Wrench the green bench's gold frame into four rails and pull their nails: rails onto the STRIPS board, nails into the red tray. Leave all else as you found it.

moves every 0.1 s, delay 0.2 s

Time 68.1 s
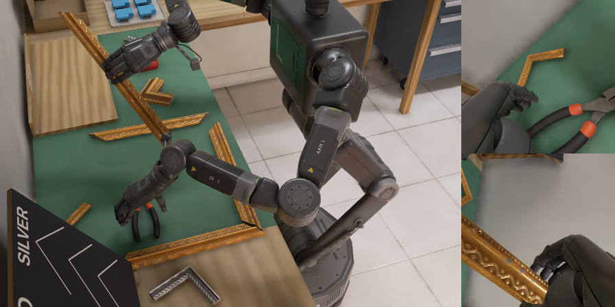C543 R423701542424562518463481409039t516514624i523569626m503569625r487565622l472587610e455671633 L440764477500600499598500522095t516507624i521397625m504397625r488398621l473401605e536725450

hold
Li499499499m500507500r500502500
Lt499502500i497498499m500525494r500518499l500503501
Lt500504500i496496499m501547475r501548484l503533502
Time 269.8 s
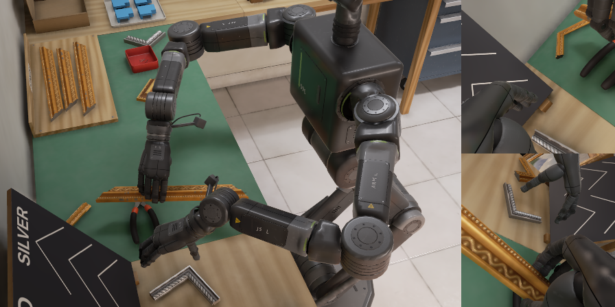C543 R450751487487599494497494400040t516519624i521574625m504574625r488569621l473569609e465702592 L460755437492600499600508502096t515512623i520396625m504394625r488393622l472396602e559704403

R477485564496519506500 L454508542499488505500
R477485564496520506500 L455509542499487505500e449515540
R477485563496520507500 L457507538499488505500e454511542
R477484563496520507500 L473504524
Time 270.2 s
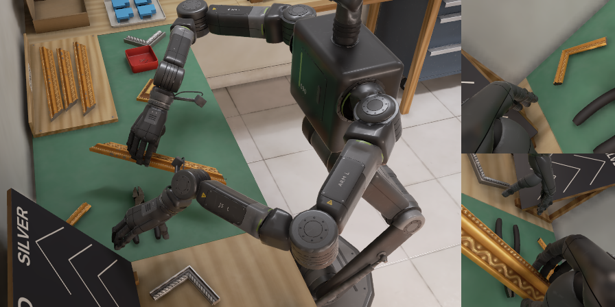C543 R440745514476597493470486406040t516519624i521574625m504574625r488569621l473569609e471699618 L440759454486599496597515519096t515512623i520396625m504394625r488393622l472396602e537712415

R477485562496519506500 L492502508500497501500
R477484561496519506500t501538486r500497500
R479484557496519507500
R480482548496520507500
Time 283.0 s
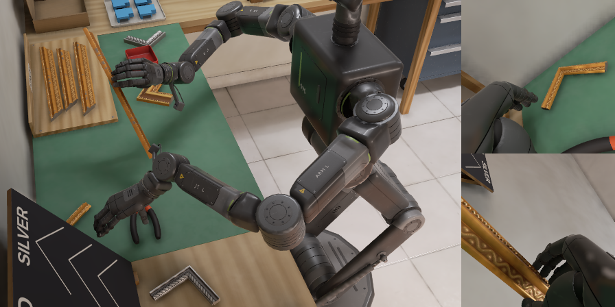C543 R419715551405500470522431431038t515520624i521575626m504572625r487566622l473569609e500719649 L428761465482598494594519530096t515512623i520396625m504394625r488393622l472396602e524715427

R510511506504507478500
R510512506504507477500
R509513506504508476500
R508515504505509475500
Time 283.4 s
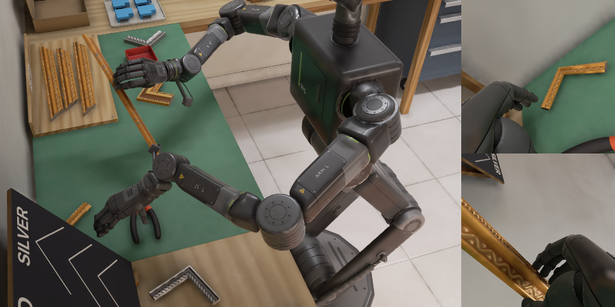C543 R420719553405520478502431428038t515520624i521575626m504572625r487566622l473569609e503717651 L428762465482598494594519530096t515512623i520396625m504394625r488393622l472396602e524715427

R509517503505510474500
R511519501505510473500
R513523496505510472500
R517529489505509473500
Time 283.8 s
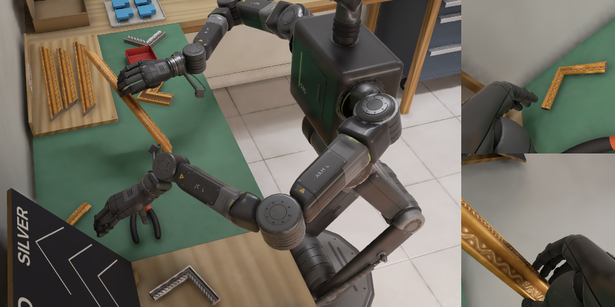C543 R424726556416554492470441426038t515520624i521575626m504572625r487566622l473569609e500710652 L428762465482598494594519530096t515512623i520396625m504394625r488393622l472396602e524715427

R520534483504509473500
R521536478504509473500e473512467
R521538476505510473500e472513462
R519538476505510474500
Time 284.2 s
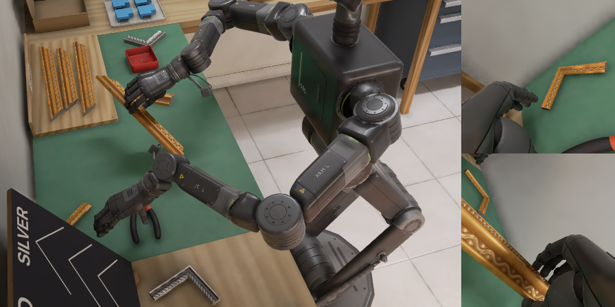C543 R431740553443582506440463429038t515520624i521575626m504572625r487566622l473569609e492711644 L428762465482598494594519530096t515512623i520396625m504394625r488393622l472396602e524715427

R516537480504508479500
R510534489502504488500
R505532497
R502528500
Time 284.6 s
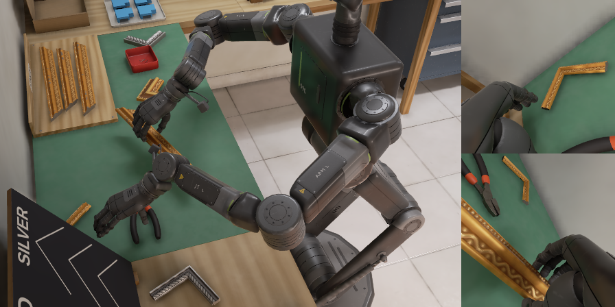C543 R440757544477596517423493436038t515520624i521575626m504572625r487566622l473569609e482718629 L428762465482598494594519530096t515512623i520396625m504394625r488393622l472396602e524715427

R501522500
R501517500
R501511499
R501505499
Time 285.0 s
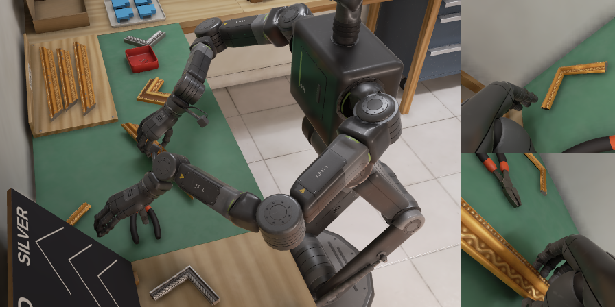C543 R441769543481597518422496437038t515520624i521575626m504572625r487566622l473569609e483723628 L428761465482598494594519530096t515512623i520396625m504394625r488393622l472396602e524715427

hold
hold
hold
hold
hold
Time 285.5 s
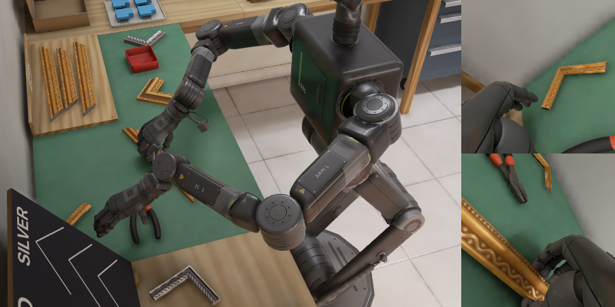C543 R441773543481597517422496437038t515520624i521575626m504572625r487566622l473569609e484725628 L428761465482598494594519530096t515512623i520396625m504394625r488393622l472396602e524715427

R500498501
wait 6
Rt502519496i499486497m500495499
R501498500t499500500i500499500m500499500
Rt500499500i500501500m500501500r500501500l500501500
R500497500498500499500t500499500i500502500m500502500r500502500l500502500
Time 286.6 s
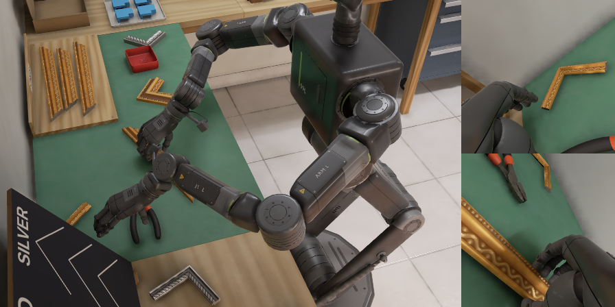C543 R440773543481597517422496437039t515519624i521575626m504572625r487566622l473569609e484724628 L428762465482598494594519530096t515512623i520396625m504394625r488393622l472396602e524715427

R499491502495500494500t500499500i500502500m500503500r500503500l500503500
R497485505491500489500t500498500i500502500m500504500r500504500l500504500
R496481506489501487500t500492499i500507499m500508500r500512500l500510500
R496483505489501488500t500489499i500511499m500513500r500518500l500517500e502485513
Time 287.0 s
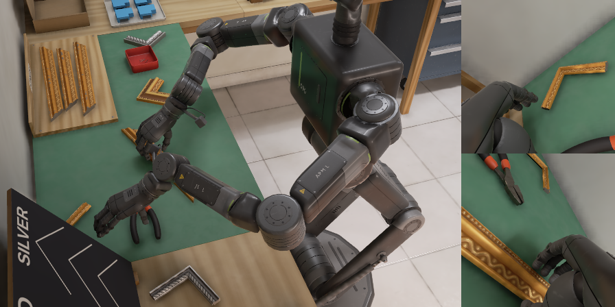C543 R440770544486598513422497437044t515517624i521577626m504575625r487568622l473572609e484723629 L428762465482598494594519530096t515512623i520396625m504394625r488393622l472396602e524715427

R498488503493500492500t500486500i500515499m500516500r500520500l500516499
Ri500509500m500510500
Ri500503500l500505498
Rt500499500
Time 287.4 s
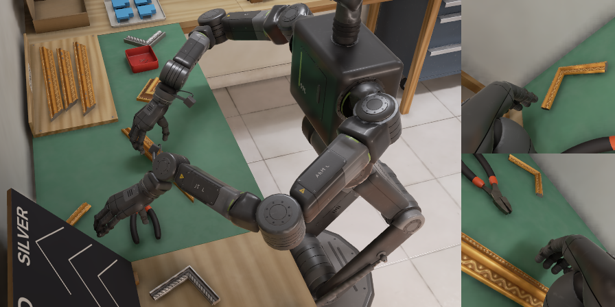C543 R439765545501600500422501438072t515504624i521592625m504591625r487589622l473590609e485718634 L428761465482598494594519530096t515512623i520396625m504394625r488393622l472396602e524715427

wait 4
R501500499
hold
hold
hold
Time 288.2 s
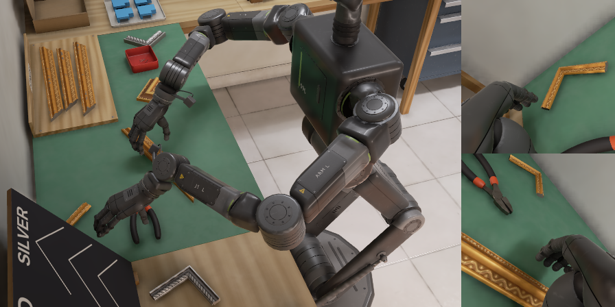C543 R439765545500600500422501438076t515501624i521592625m504592625r487592622l473592608e485718634 L428761465482598494594519530096t515512623i520396625m504394625r488393622l472396602e524715427

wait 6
R501508499t500503500i500498500m500499500l500498501
R500517498500500501500t500507500i500494500m500495500r500496500l500494501
R500520498i500494500
R501516499t500506500i500494500m500495500r500496500l499496500
R501509500t500505500i500494500m500495500r500495500l499496500
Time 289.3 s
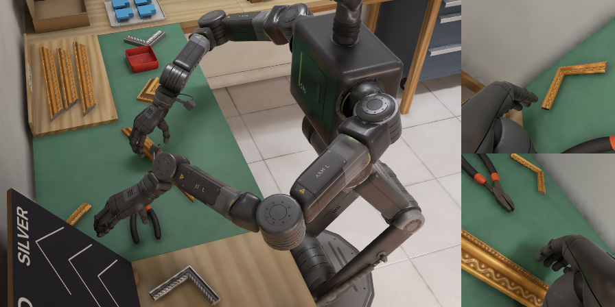C543 R439769544500600500422500438071t515504624i521590625m504591625r487592622l473588609e486719634 L428761465482598494594519530096t515512623i520396625m504394625r488393622l472396602e524715427

Rt500505500i500494500m500495500l500496500
Rt500505500i500495500m500495500r500495500l500496500
Rt500505500i500495500m500495500r500495500l500496500
Ri500495500m500495500r500495500l500496500
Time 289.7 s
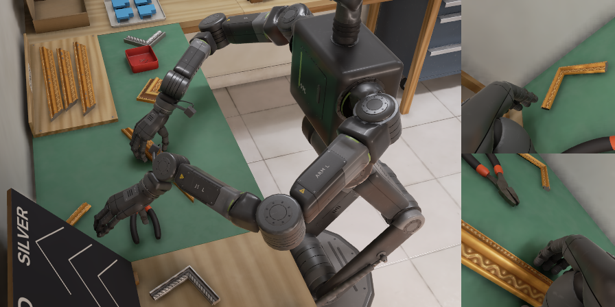C543 R439773544500600500422500438057t515511624i521582625m504584625r487585622l472582609e486721633 L428761465482598494594519530096t515512623i520396625m504394625r488393622l472396602e524715427

Rt500504500i500495500m500495500r500495500l500496500
Rt500504500i500495500m500495500r500495500l500496500
Rt500504500i500495500m500495500r500495500l500496500
Rt500499500i499500500m500495500r500495500l500496500
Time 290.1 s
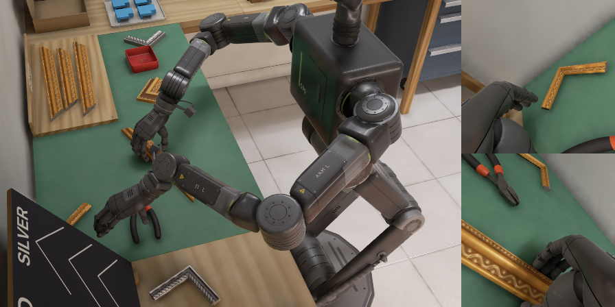C543 R439773544500600500422500438047t515515624i521577625m504578625r487579622l472577609e486721633 L428761465482598494594519530096t515512623i520396625m504394625r488393622l472396602e524715427

Rt500503500i500499500m501500500r500494500l500498500
Rt501519497i500491499m500497499r500496500
Rt503534491i500484496m500494498r500496499
Rt504539487i499480495m500490497r501493498
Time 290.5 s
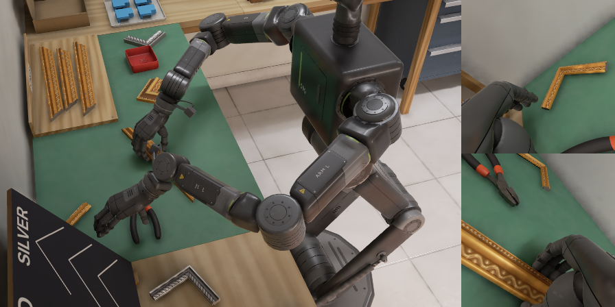C543 R439773544500600500422500438044t515515624i521575625m504574625r487573622l472572609e486721633 L428762465482598494594519530096t515512623i520396625m504394625r488393622l472396602e524715427

Rr501492498
Rt503538487i499477494m500487497l500498500
Rt502538487
hold
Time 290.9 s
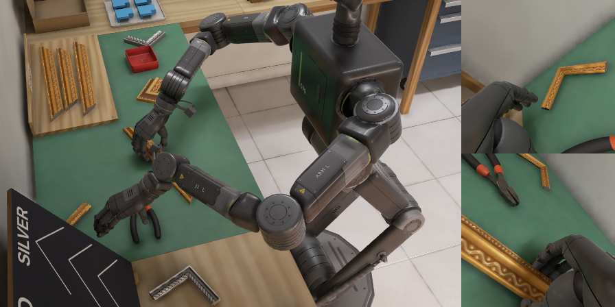C543 R439773544500600500422500438040t516519624i521574625m504574625r487573622l472572609e486721633 L428761465482598494594519530096t515512623i520396625m504394625r488393622l472396602e524715427

hold
hold
hold
hold
Rt501539486
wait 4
Rt500539486
hold
hold
hold
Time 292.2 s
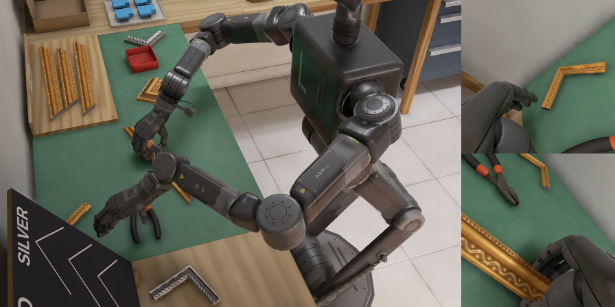C543 R439773544500600500422500438040t516519624i521574625m503573625r487572622l472570609e486721633 L428761465482598494594519530096t515512623i520396625m504394625r488393622l472396602e524715427

hold
hold
hold
Rt499539486m501488496r500494499
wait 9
R501493500
R501484500
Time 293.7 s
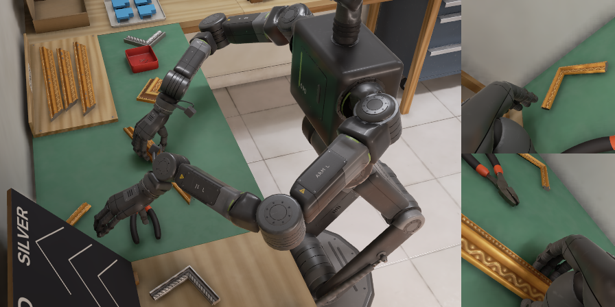C543 R439773544500600500422500438040t515519624i521574625m504573625r487572622l472570609e486721633 L428761465482598494594519530096t515512623i520396625m504394625r488393622l472396602e524715427

R500471500499500500500
R500462502499500501500
R495456511501503507500
R490454521502506515500
